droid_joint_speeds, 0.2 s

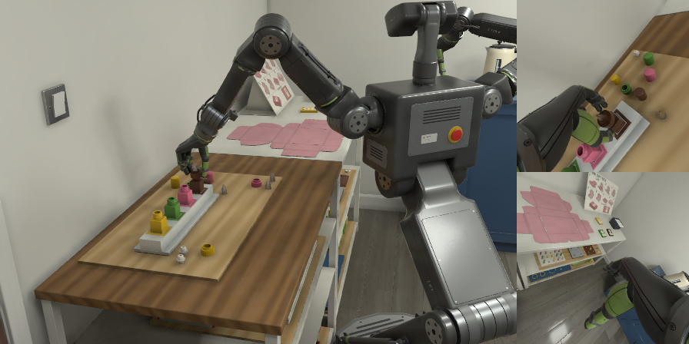R joints -1 114 33 122 -78 74 -136, 383 -306 313, 0 0 -100, 100 0 0, 96, tips 15 -12 123, 21 106 124, 4 106 125, -13 107 122, -28 104 102. L joints 0 140 -58 113 71 1 74, 293 599 113, 1 -1 -100, -83 -56 0, 44, tips 15 -17 124, 24 -77 126, 7 -77 125, -10 -40 66, -22 -39 59. Torso joints 343. Base. Camera -1220 925 707, 88 -31 -36, -34 -94 -3

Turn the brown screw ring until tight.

[0.01, 0.00, 0.00, 0.01, 0.00, 0.00, 0.01, 0.00, 0.000, 0.000, 0.000, 0.000, 0.000, 0.000, 0.000, 0.000, 0.000, 0.000, 0.000, 0.000, 0.000, 0.000, 0.000, 0.55, -0.26, 0.14, 0.15, -0.19, -1.02, 0.44, 0.53, 0.000, 0.000, 0.000, 0.000, 0.000, 0.000, 0.000, 0.000, 0.000, 0.000, 0.000, 0.000, 0.000, 0.000, 0.000, 0.002, 0.000, 0.000, 0.00]
